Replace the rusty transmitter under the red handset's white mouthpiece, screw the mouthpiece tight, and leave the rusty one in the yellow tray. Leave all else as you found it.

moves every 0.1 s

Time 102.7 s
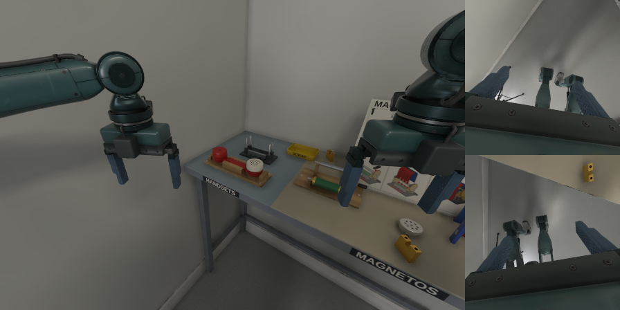C529 R557554309499600500599501487110e616511263 L454564335500600499599500487110e391519296

hold
B503498496
B511494486
B523488472
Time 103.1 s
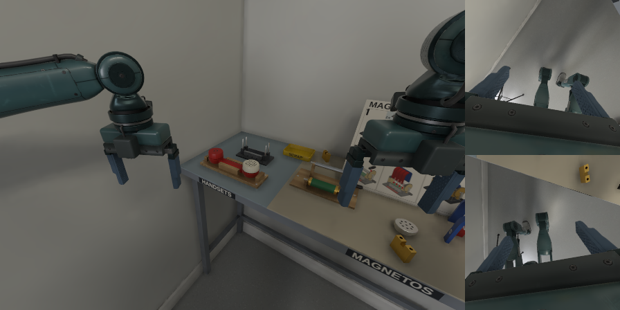C529 R559554310499600500599501486110e617511263 L456563337500600499599500486110e392519297

B534482457
B543476446
B550472437
B554469431
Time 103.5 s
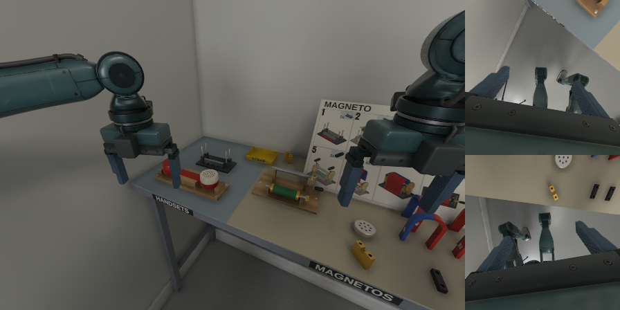C529 R563554308499600500599501485110e619511261 L461564335500600499599500486110e393519292

B556467427
B556467428
B555469430
B549472437
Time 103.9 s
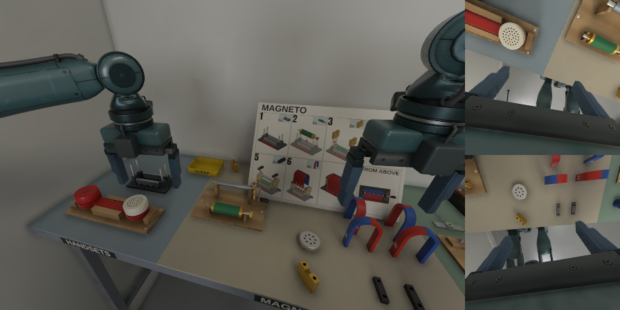C529 R560555307499600500599501485110e616511260 L458564335499600499599500485110e391519292

B542476446
B533481457
B524488470
B512494485
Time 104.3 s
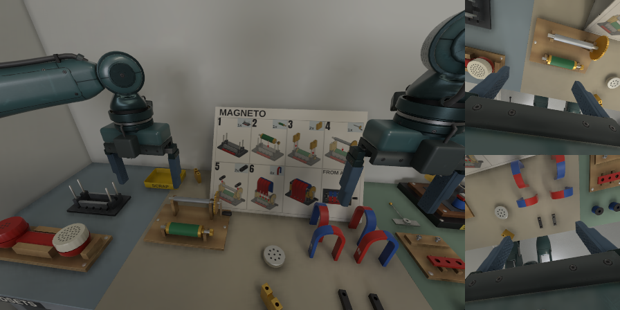C530 R558558310499600500599501488110e617515263 L455568334499600499599501488110e392523293

hold
hold
hold
hold
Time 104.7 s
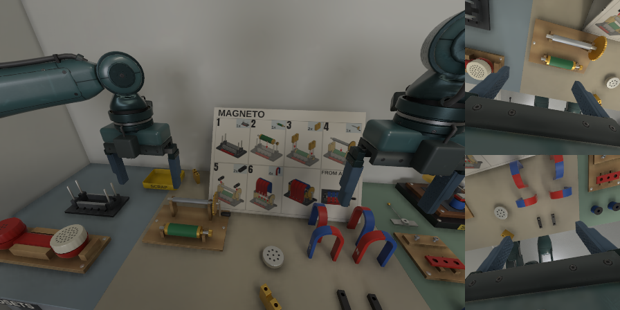C529 R557558309499600500599501488110e617515264 L454568333500600499599500489110e392523294

hold
hold
R506500499 L491502497500506500468
R512500498 L480504494500513500500
R521500497 L467507491500521500500
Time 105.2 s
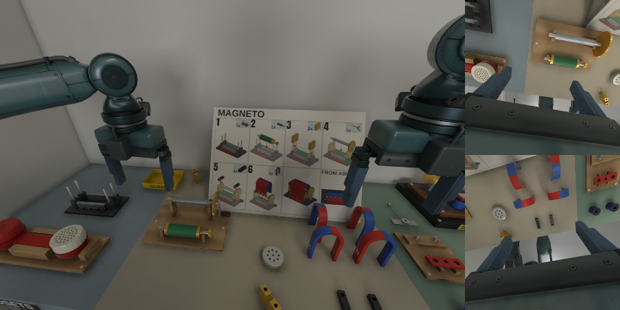C529 R560558309499600500599501488110e619516262 L451568332500600499598500480098e389525291

R528500497 L458509489500528500500
R533500496 L452511487500532500500
R532500496 L451511486501533501500
R525500497 L450512486500536501500
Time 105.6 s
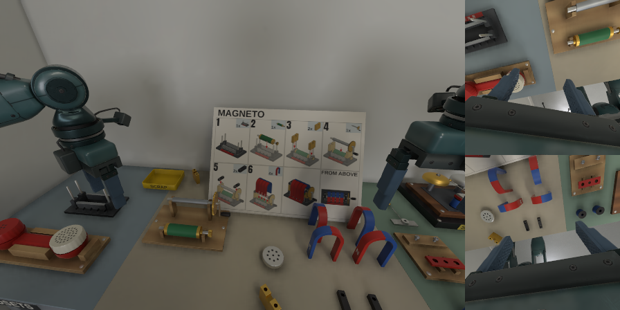C529 R573558307499600500599501489110e625522255 L431573327500600500580500440078e377534278

R517500498e505504490 L452514487500537501500
R508500499e502500494 L456518489500536500500
L463520490500533500500
L475521493500525501500
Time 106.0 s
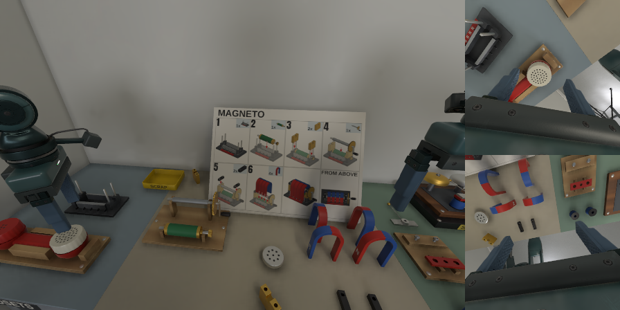C529 R577558307499600500599501489110e626523252 L413580321501600500540500409078e369544263

L486519496500517501500
L495511499
L498504500500503500500
L500500500
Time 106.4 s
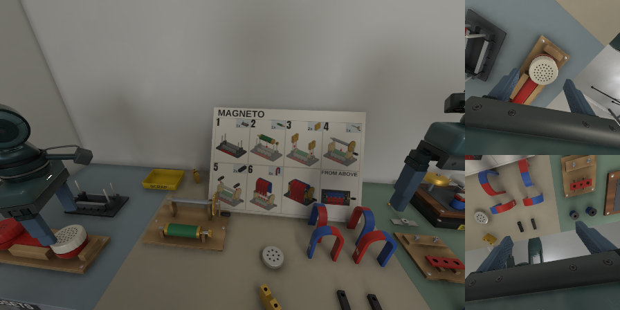C529 R577558307499600500599501489110e626523252 L409585320500600500526500403078e368546260

hold
hold
hold
L500509499
L499517498
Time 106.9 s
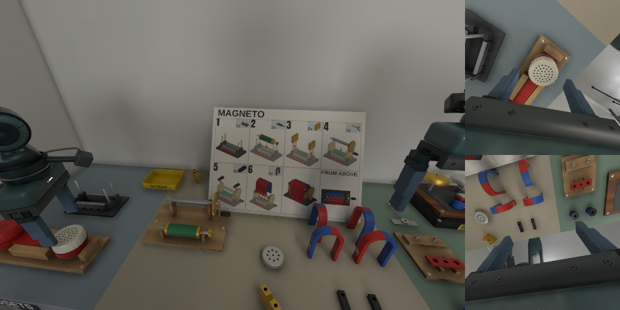C529 R577558307499600500599501488110e626523252 L409587320500600500526500403078e368546259

L499520498
L499518499
L500517500
L500515500
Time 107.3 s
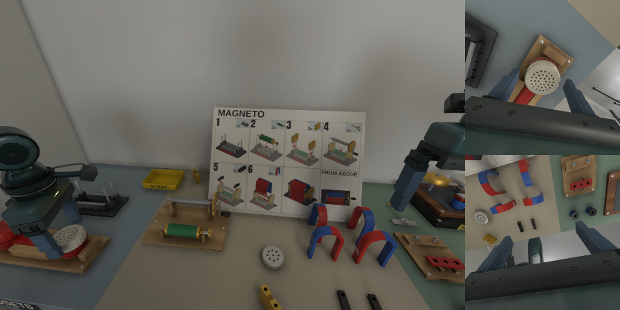C529 R577558307499600500599501489110e626523252 L409595320500600500526500403078e367548258

L500509500
hold
hold
L500499500500500500470
hold
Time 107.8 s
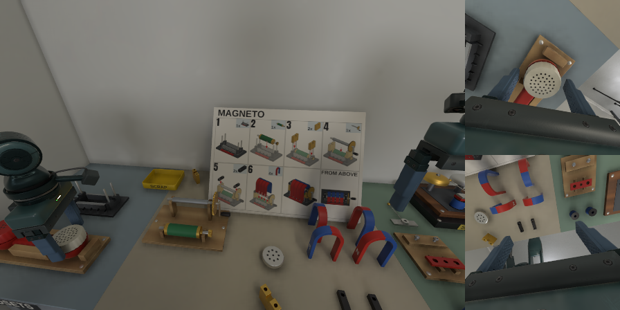C529 R577558307499600500599501489110e626523252 L409596320500600500526500403078e367548257

hold
hold
hold
hold
